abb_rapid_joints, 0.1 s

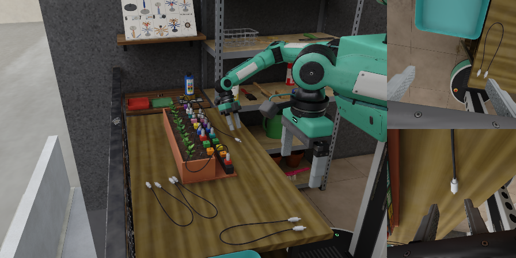R joints 44 78 -63 103 107 -74 73, 445 -412 893, -16 46 -87, -85 -52 -11, 40. L joints 120 58 -107 95 -74 98 -144, 580 380 1201, 0 0 -100, 0 -100 0, 110. Torso joints 685. Base. Camera 902 882 1569, -17 -88 -45, -98 20 -2
T_ROB_R: MoveAbsJ [44.3,78.4,-63.1,103.5,107.4,-73.9,73.5], vmax, fine, tool0;
T_ROB_R: g_MoveTo 39.6;
T_ROB_L: MoveAbsJ [120.2,58.2,-106.5,95.3,-73.7,97.9,-144.0], vmax, fine, tool0;
T_ROB_L: g_MoveTo 110.0;
Set_torso [684.6];
Set_base [0.0,0.0,0.0];

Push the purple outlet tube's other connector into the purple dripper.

T_ROB_R: MoveAbsJ [44.3,76.6,-65.8,98.6,115.3,-75.1,72.9], vmax, fine, tool0;
T_ROB_L: MoveAbsJ [120.2,58.2,-106.5,95.3,-73.7,98.0,-144.0], vmax, fine, tool0;
